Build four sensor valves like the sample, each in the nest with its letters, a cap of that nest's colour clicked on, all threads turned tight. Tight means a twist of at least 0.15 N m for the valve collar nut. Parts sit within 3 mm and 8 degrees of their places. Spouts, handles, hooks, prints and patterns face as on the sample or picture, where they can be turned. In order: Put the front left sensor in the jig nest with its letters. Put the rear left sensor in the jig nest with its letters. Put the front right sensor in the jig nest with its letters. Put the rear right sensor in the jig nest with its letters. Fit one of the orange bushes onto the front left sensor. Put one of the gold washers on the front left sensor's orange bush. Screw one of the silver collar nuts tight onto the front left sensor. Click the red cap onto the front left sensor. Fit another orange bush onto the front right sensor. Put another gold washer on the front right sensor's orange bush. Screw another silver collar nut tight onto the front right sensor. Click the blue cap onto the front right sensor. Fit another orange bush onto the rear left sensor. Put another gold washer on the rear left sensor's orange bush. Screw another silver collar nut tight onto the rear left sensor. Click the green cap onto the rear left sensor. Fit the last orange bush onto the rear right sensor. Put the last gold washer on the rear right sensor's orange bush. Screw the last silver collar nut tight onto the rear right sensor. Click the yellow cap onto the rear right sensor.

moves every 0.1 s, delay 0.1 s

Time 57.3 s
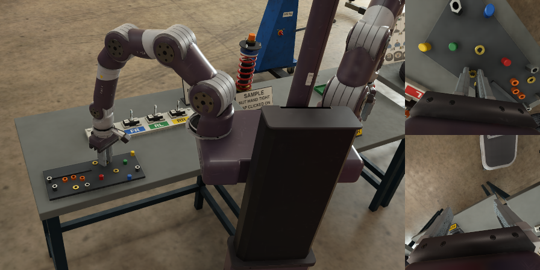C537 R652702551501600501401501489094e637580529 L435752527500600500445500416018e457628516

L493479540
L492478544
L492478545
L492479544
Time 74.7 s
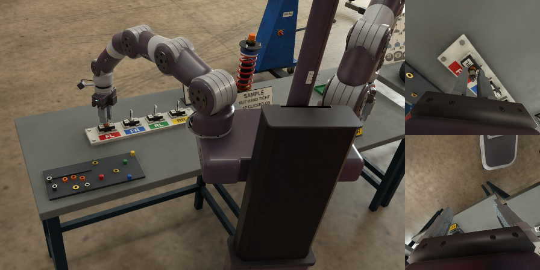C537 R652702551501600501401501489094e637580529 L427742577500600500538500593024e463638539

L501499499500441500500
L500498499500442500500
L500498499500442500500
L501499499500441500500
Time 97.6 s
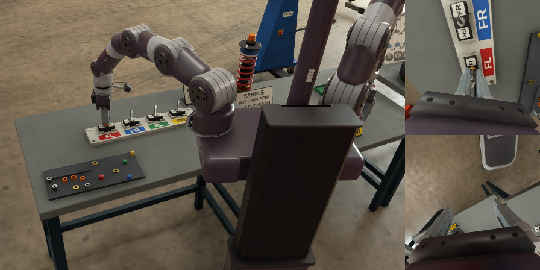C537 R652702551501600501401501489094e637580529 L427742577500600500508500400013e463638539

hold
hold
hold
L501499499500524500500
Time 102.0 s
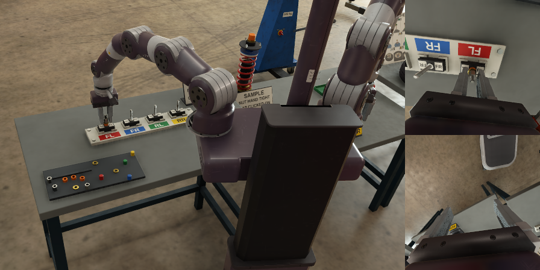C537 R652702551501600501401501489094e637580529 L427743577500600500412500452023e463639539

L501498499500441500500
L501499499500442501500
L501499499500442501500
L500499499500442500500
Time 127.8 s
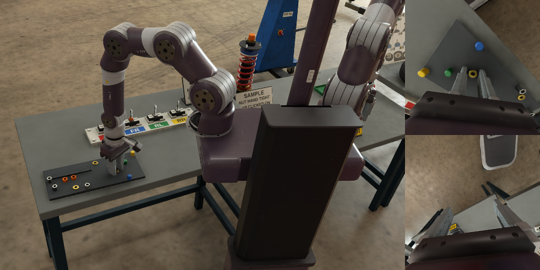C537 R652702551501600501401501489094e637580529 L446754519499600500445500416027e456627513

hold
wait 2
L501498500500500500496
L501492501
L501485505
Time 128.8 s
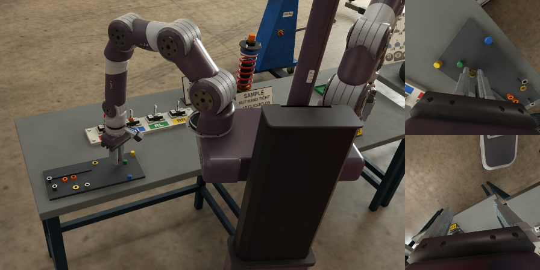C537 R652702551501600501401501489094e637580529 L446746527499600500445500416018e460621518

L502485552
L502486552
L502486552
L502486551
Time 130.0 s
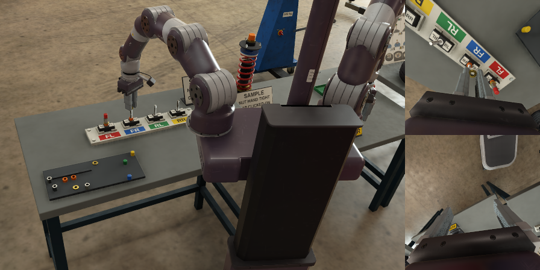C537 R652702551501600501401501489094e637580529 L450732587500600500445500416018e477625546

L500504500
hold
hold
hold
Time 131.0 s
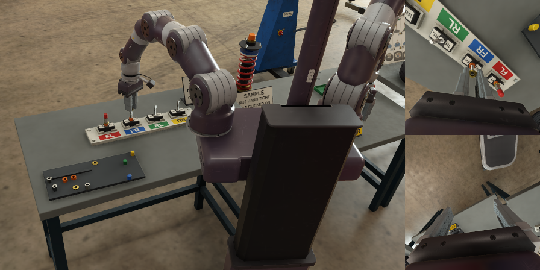C537 R652702551501600501401501489094e637580529 L450735589500600500445500416018e477628547

L500509499
L500513499
L501515499
L501513500
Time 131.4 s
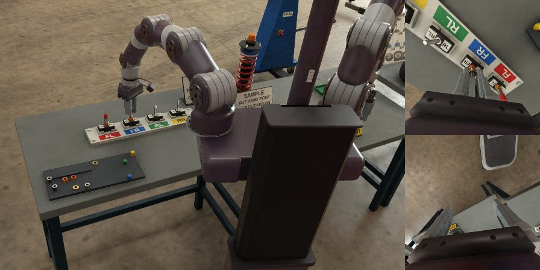C537 R652702551501600501401501489094e637580529 L450740589500600500445500416018e477632547

L500510499
L500506499
L500502499
L501500499
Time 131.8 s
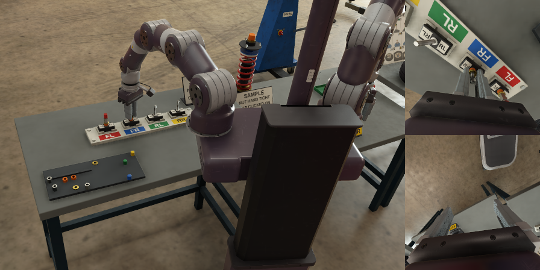C537 R652702551501600501401501489094e637580529 L450744589500600500445500416018e476636548

hold
hold
hold
L500499499501500500510
L500499499501500500509
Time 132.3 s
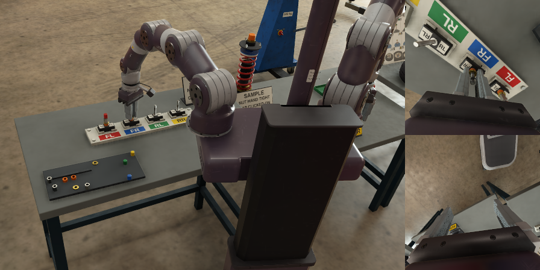C537 R652702551501600501401501489094e637580529 L450744589500600501445500416021e476636548

hold
hold
L500494499
L500486499
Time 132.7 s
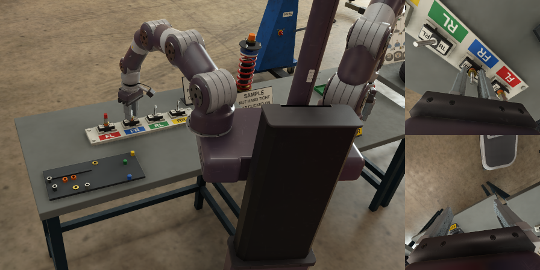C537 R652702551501600501401501489094e637580529 L450744589500600501445501416027e476636547

L499477495
L496470488
L489474476499498500500
L482488462499494500500
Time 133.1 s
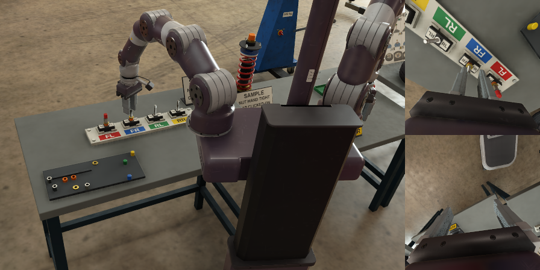C537 R652702551501600500401501489094e637580529 L449734586499600502445501416027e476627545

L478501453500490500500
L477506449500487500500
L476507448499484500500
L476508448499482500500
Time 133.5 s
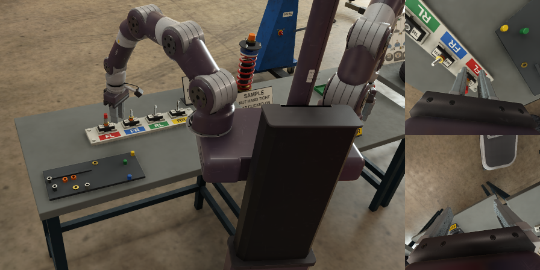C537 R652702551501600501401501489094e637580529 L438734566499600501459501409027e469621536

L477508448500481500500
L477508449500481500500
L476508448499481500500
L476508448499481500500
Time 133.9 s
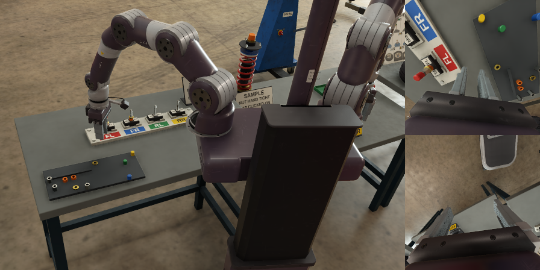C537 R652702551501600501401501489094e637580529 L427738545500600501486501401027e460621524

L476508448499481501500
L476508448499481501500
L476507448499481500500
L476507448500481500500
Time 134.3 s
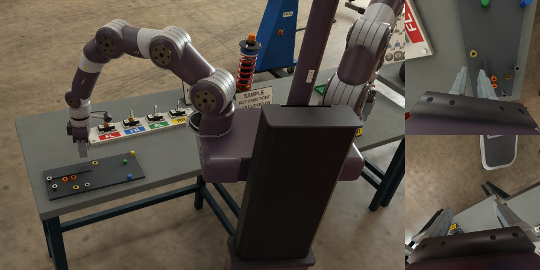C537 R652702551501600501401501489094e637580529 L416742523500600501515501401027e451624511

L477508449500482501500
L477508449499484501500
L478507454499487500500
L482506461499491500500
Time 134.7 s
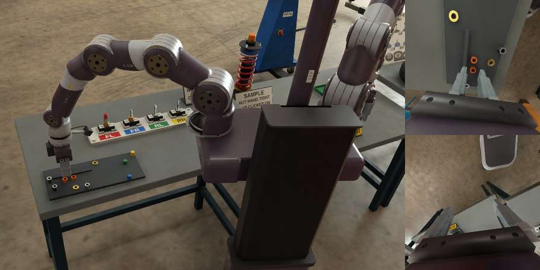C537 R651702551501600501401501489094e637580529 L405745502500600501539501408027e445630496

L487505473499495501500
L494505486
L497504495
hold
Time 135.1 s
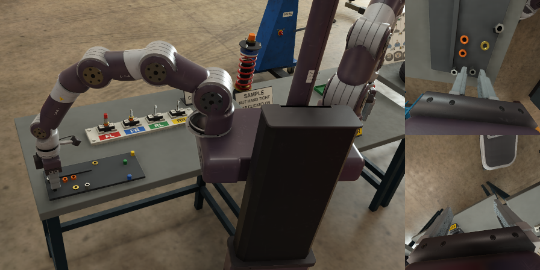C537 R651702551501600501401501489094e637580529 L400748492500600500545500411027e443635489

hold
hold
L501499499
hold
hold
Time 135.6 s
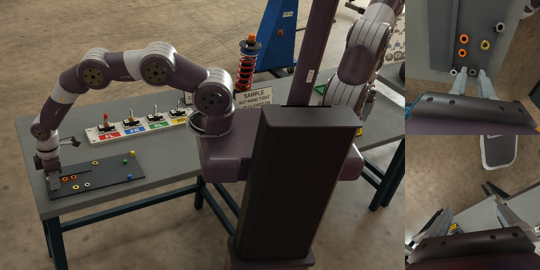C537 R651702551501600501401501489094e637580529 L400748492500600500545500411027e443636489

hold
hold
hold
L501499501
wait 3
L501501500
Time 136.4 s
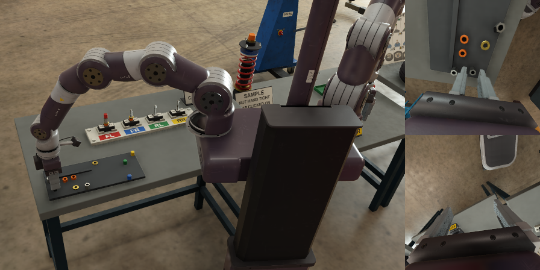C537 R651702551501600501401501489094e637580529 L400748493500600500545500411027e443636489

L501504500500501500500
L501506500
L502508499
L502507499
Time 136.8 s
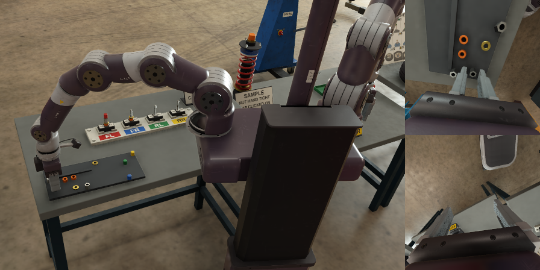C537 R651702551501600501401501489094e637580529 L400751493500600500544500410027e443638489

L501504500
hold
L501500500501500500481
hold
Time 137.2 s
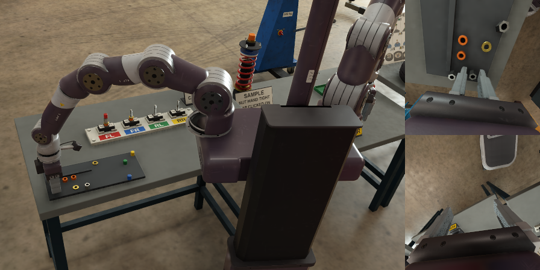C537 R651702551501600501401501489094e637580529 L400753493500600500544500410027e442640489

hold
hold
L501498500
L502492502
L504485506499500500504
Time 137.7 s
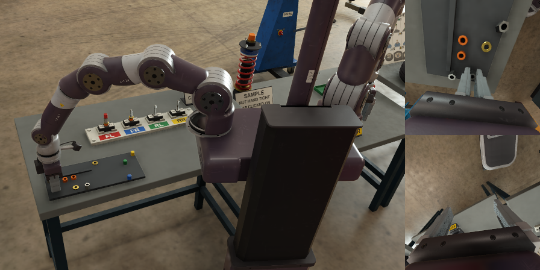C537 R651702551501600501401501489094e637580529 L400753493500600501544501410013e442640489

L510484519499498500500
L517486533500494500500
L521488542500490500500
L523489546501486500500
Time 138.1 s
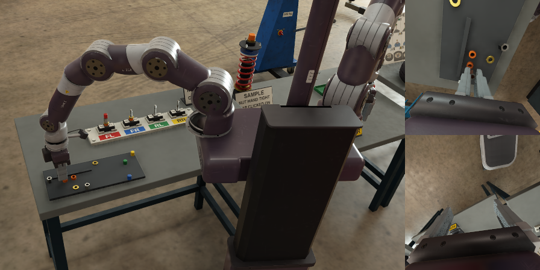C537 R651702551501600501401501489094e637580529 L404747501499600500548500412014e444633494

L524490548501482499500
L524490548501480499500
L524490548500479500500
L524490548500479500500
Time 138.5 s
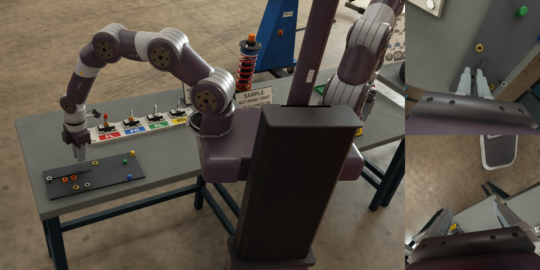C537 R651702551501600501401501489094e637580529 L416742523499600500571500429014e450626508

L524490548501479499500
L523490548501479499500
L523489548501479500500
L523489548501479500500
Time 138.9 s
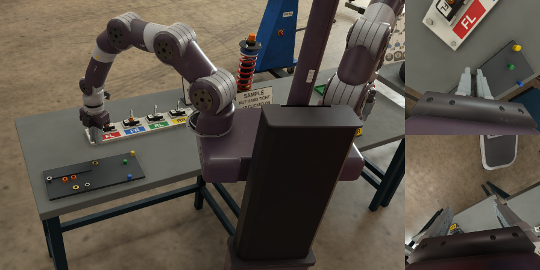C537 R652702551501600501401501489094e637580529 L427738544500600500589500454014e457623521

L524490548501479500500
L524490548501479500500
L524490548501479500500
L523490547501480499500
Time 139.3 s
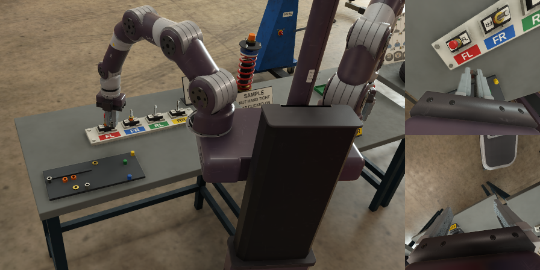C537 R652702551501600500401501489094e637580529 L438734564499600500599501484014e466621533

L522490546500484499500
L521491545500487500500
L518495536501492500500
L514498526501496500500
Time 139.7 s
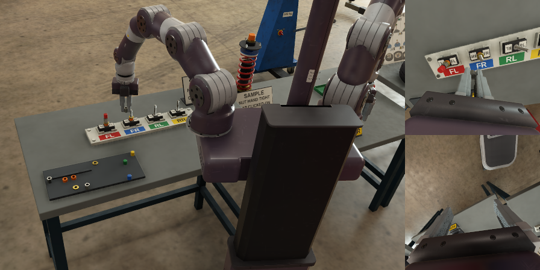C537 R652702551501600501401501489094e637580529 L448731584500600500600500507014e475623543

L507502515
L502505505
L500504500
hold
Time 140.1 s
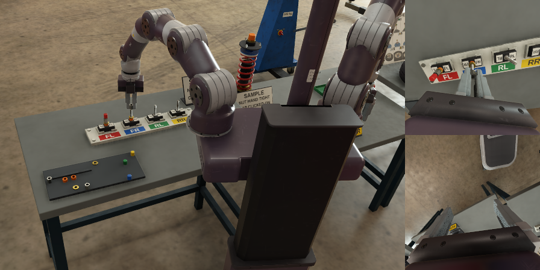C537 R652702551501600501401501489094e637580529 L450732589500600500600500509014e477626546

hold
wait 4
L500499498
hold
hold
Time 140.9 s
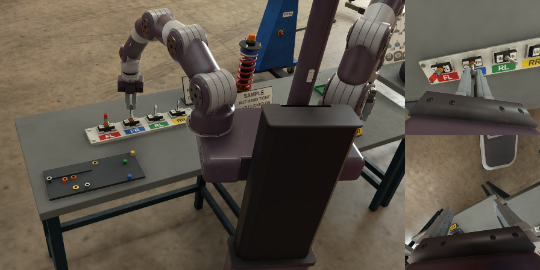C537 R652702551501600501401501489094e637580529 L450733589500600500600500509014e477627546

hold
L500500499
L500501500501500500500
L500502500
L500502499
L500504499
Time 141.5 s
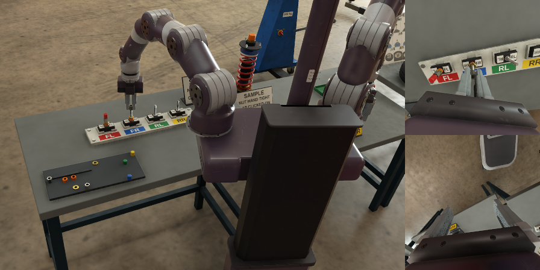C537 R652702551501600501401501489094e637580529 L450733589500600501600500509014e477627546

L501505499
L501503499
hold
hold
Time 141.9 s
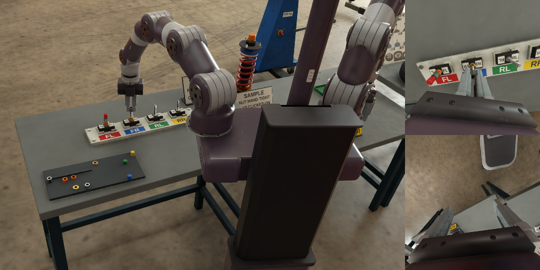C537 R652702551501600501401501489094e637580529 L450735589500600501600500509014e477629546

L500503499500496500500
L500506499500492500500
L500509499500490500500
L500509499500490500500
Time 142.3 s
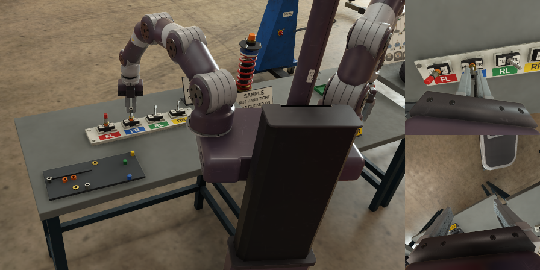C537 R652702551501600501401501489094e637580529 L450737589500600501599500514014e477630547

L500508499501491501500
L501506499501492501500
L501504498500495500500
L500502499500501500500
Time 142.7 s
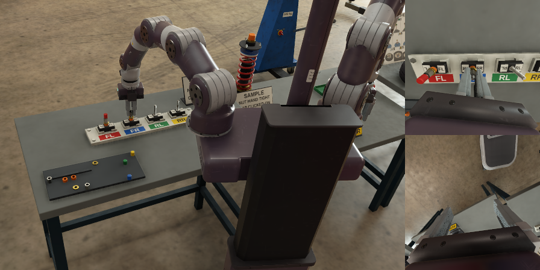C537 R652702551501600501401501489094e637580529 L450741589499600501596500528014e477633547

L500502499500523500500
L501502499500546500500
L501502499500557499500
L501502499500560499500
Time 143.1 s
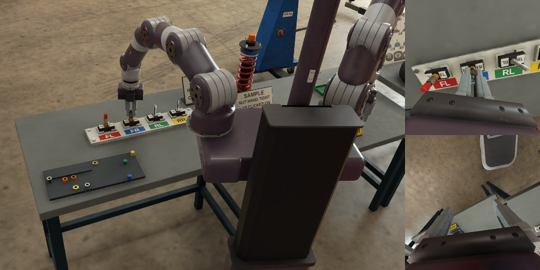C537 R652702551501600501401501489094e637580529 L450741589499600501600501507014e477634547

L500502499500561500500
L500502499500560500500
L500502499500560500500
L500502499500560499500
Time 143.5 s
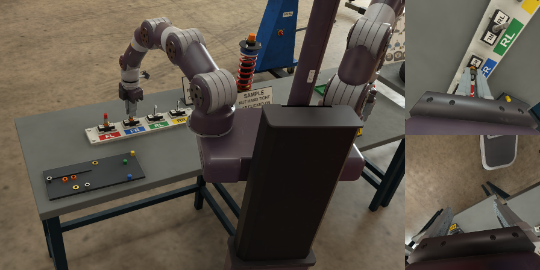C537 R652702551501600501401501489094e637580529 L450741589500600501561500420014e476634547

L500502498500560499500
L500502498500560500500
L500502498500560500500
L500502499500560500500
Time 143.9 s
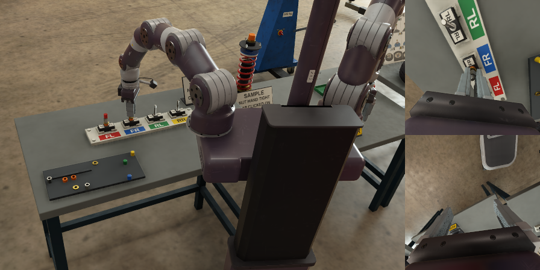C537 R652702551501600501401501489094e637580529 L450741589501600500477500403014e476635547

L500502499500560500500
L500502499500560500500
L500502499500560500500
L500502499500560500500
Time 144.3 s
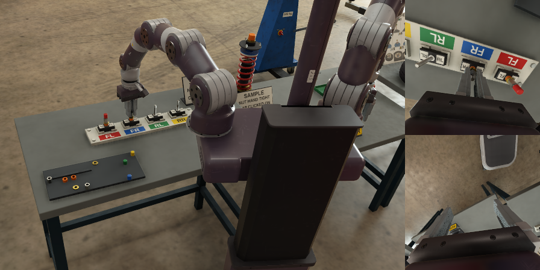C537 R652702551501600501401501489094e637580529 L450741589500600499410500456014e477635547

L500502499500560500500
L500502499500560500500
L500502499500560500500
L500502499500561500500
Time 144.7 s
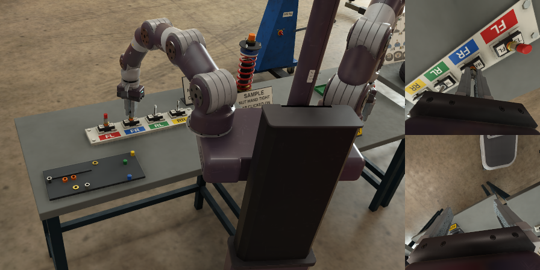C537 R652702551501600501401501489094e637580529 L450741589499600499409500541014e477635547

L501502499500560500500
L501502499500560500500
L501502499500560499500
L501502499500560499500
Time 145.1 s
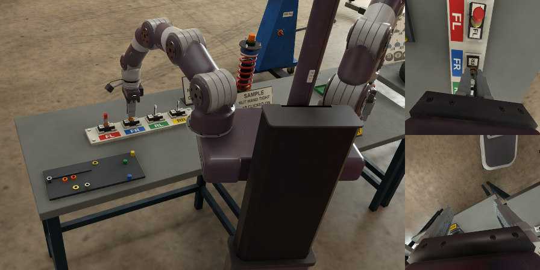C537 R652702551501600501401501489094e637580529 L450741589499600500475500597014e477634548

L500502499500560500500
L501502498500556500500
L500502498500536500500
hold
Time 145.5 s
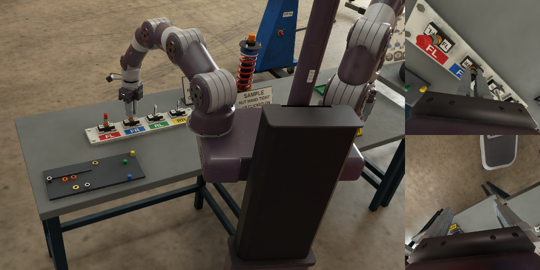C537 R652702551501600501401501489094e637580529 L450741589499600500549500587014e477634547

hold
hold
L500502498500501500510
hold
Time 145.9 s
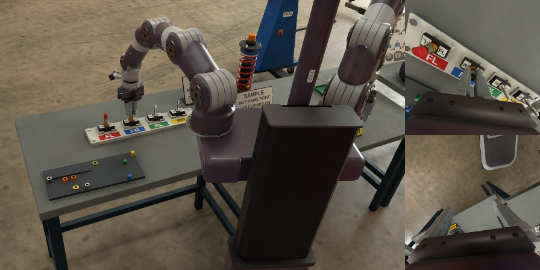C537 R652702551501600501401501489094e637580529 L450741589499600501566500575014e477634547

hold
L500499499500500500500
L501498499500487499500
L501498499500464499500
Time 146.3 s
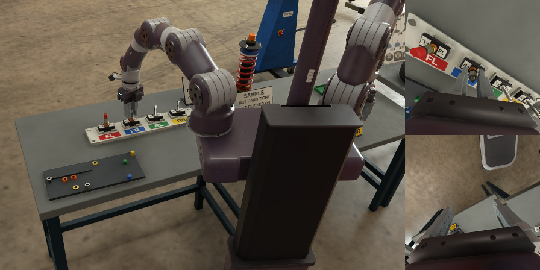C537 R652702551501600500401501489094e637580529 L450742589499600501566500575024e477634547

L500499499500448499500
L500499499500442500500
L501499499500441500500
L501499499500442500500
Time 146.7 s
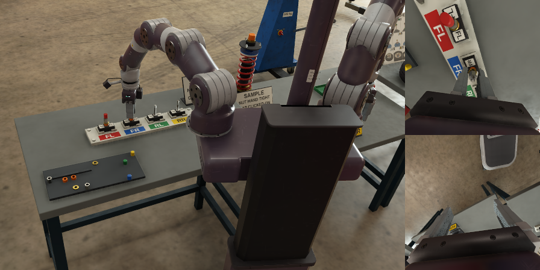C537 R652702551501600501401501489094e637580529 L450742589500600500505500600024e476635547

L500499499500442500500
L500499499500442500500
L501499499500441500500
L501499499500442500500
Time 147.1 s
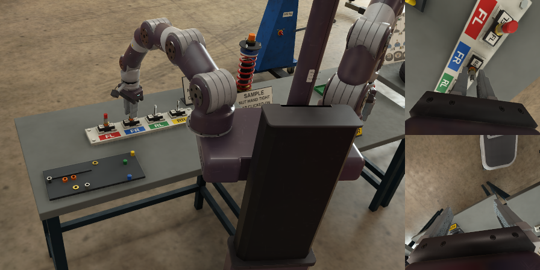C537 R652702551501600501401501489094e637580529 L450742589500600501420499559024e476635547

L500499499500442500500
L500499499500442500500
L500499499500441499500
L501499499500441499500
